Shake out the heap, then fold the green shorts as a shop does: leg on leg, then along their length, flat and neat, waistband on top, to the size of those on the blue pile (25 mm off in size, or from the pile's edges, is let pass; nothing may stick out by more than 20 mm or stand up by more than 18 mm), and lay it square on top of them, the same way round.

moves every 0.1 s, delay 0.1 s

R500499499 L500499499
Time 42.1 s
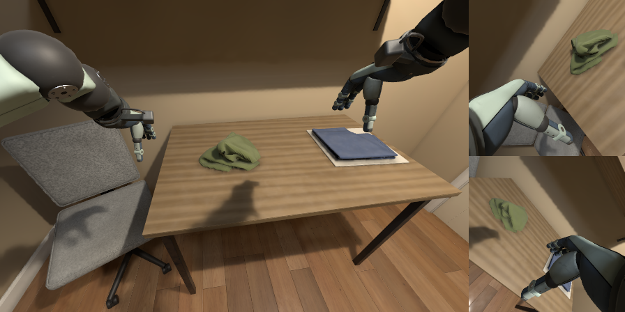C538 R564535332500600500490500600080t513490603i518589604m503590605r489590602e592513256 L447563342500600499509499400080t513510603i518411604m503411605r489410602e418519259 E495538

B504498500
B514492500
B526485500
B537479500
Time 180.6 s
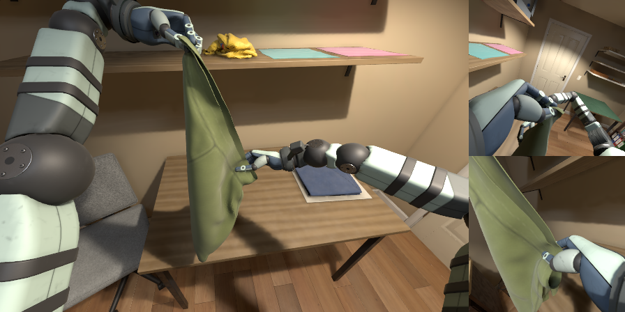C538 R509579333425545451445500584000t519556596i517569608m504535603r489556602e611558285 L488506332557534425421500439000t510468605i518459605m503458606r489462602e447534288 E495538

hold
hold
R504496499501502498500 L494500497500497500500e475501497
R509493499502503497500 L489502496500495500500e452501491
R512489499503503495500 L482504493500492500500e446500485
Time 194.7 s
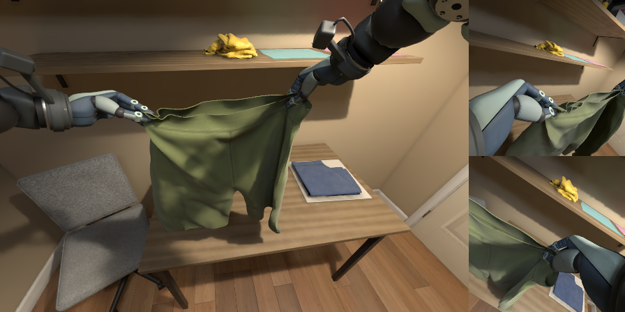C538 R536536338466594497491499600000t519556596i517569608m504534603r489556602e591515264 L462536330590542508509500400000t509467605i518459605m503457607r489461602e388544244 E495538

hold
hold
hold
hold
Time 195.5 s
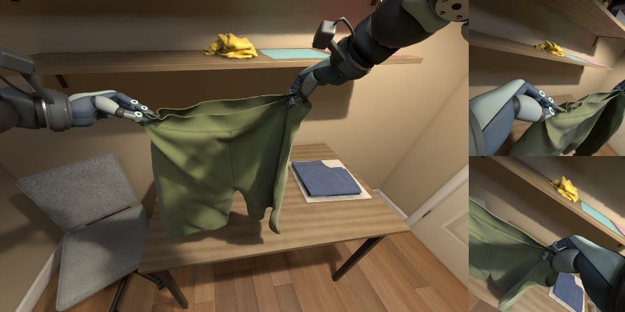C538 R536536338466594497491499600000t519556596i517569608m504534603r489556602e591515264 L462536330590542508509500400000t509467605i518459605m503457607r489461602e388544244 E495538

hold
hold
hold
hold
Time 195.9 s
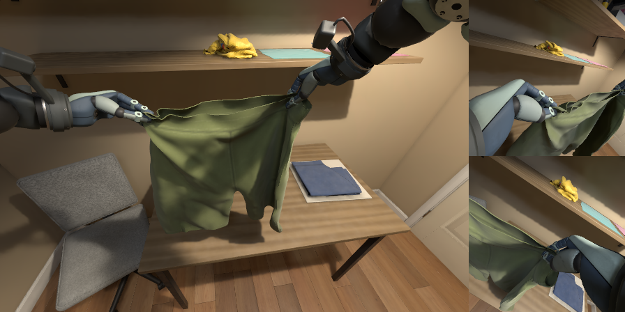C538 R536536338466594497491499600000t519556596i517569608m504534603r489556602e591515264 L462536330590542508509500400000t509467605i518459605m503457607r489461602e388544244 E495538

hold
hold
hold
hold
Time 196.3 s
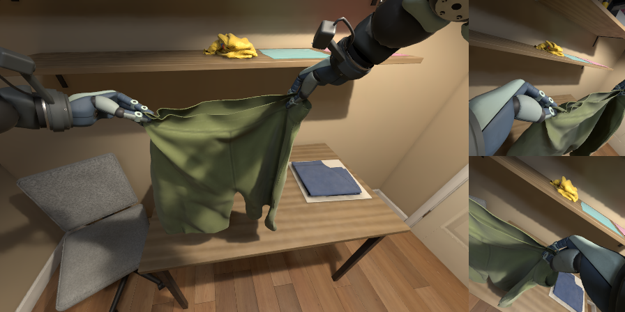C538 R536536338466594498491499600000t519556596i517569608m504534603r489556602e591515264 L462536330590542508509500400000t509467605i518459605m503457607r489461602e388544244 E495538

hold
hold
hold
hold
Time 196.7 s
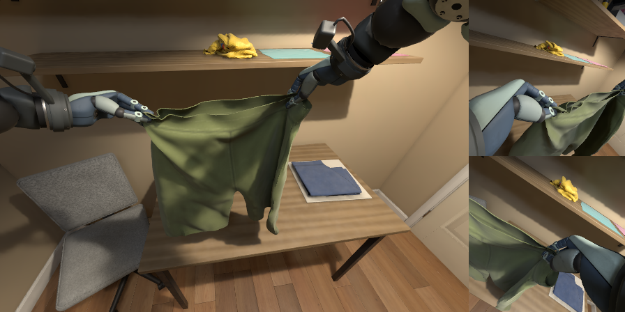C538 R536536338466594497491499600000t519556596i517569608m504534603r489556602e591515264 L462536330590542508509500400000t509467605i518459605m503457607r489461602e388544245 E495538

hold
hold
hold
hold
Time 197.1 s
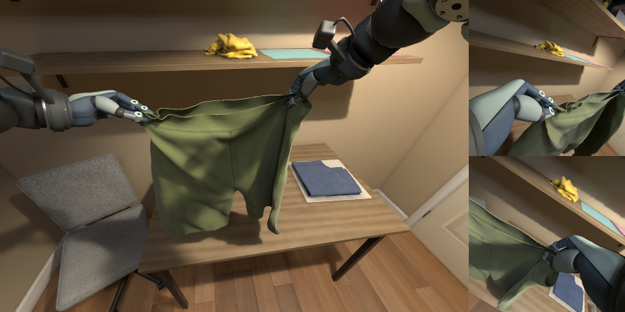C538 R536536338466594497491499600000t519556596i517569608m504534603r489556602e591515264 L462536330590542508509500400000t509467605i518459605m503457607r489461602e388544244 E495538

hold
hold
hold
hold
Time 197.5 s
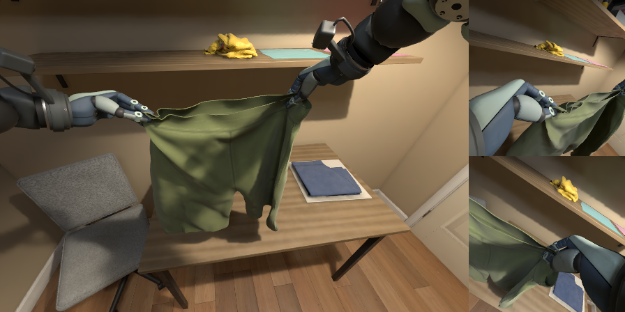C538 R536536338466594497491499600000t519556596i517569608m504534603r489556602e591515264 L462536330590542508509500400000t509467605i518459605m503457607r489461602e388544244 E495538

hold
hold
hold
hold
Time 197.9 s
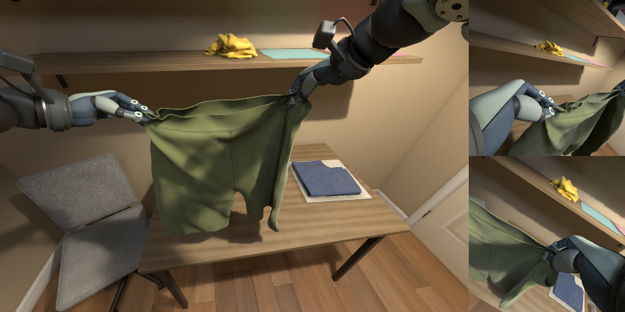C538 R536536338466594497491499600000t519556596i517569608m504534603r489556602e591515264 L462536330590542508509500400000t509467605i518459605m503457607r489461602e388544244 E495538

hold
hold
hold
hold
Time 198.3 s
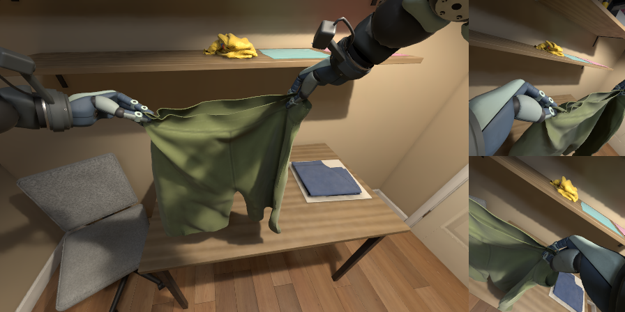C538 R536536338466594497491499600000t519556596i517569608m504534603r489556602e591515264 L462536331590542508509500400000t509467605i518459605m503457607r489461602e388544244 E495538

hold
hold
hold
hold
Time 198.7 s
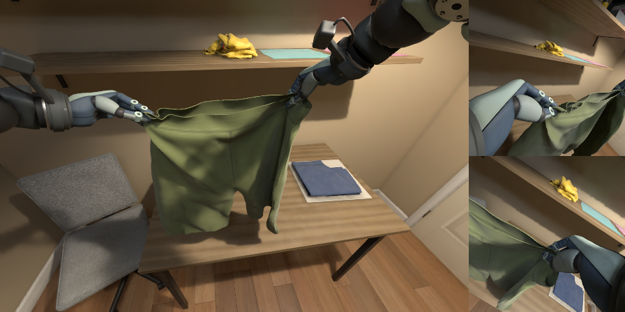C538 R536536338466594497491499600000t519556596i517569608m504534603r489556602e591515264 L462536330590542508509500400000t509467605i518459605m503457607r489461602e388544244 E495538

hold
hold
hold
B497500500
B486500500
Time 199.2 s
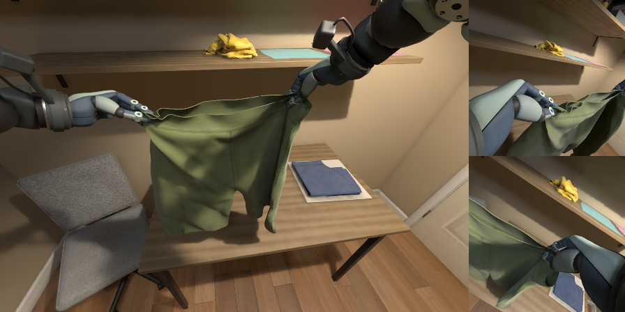C538 R536536338466594497491499600000t519556596i517569608m504534603r489556602e591515263 L462536330590542508509500400000t509467605i518459605m503457607r489461602e388544244 E495538

B471500500
B458500500
B449500500
B446500500
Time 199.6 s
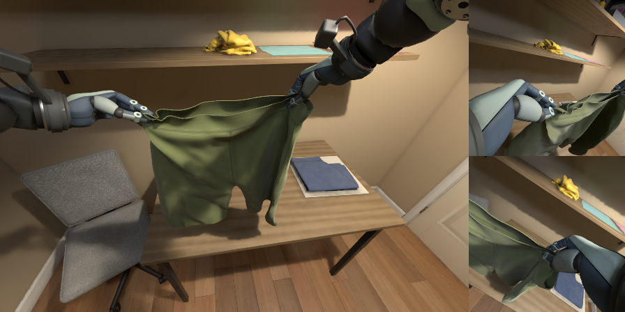C538 R536536336466594497491500600000t519556596i517569608m504534603r489556602e593515258 L462536329590542508509500400000t509467605i518459605m503457607r489461602e388544238 E495538

B449500500
B456500500
B470500500
B485500500
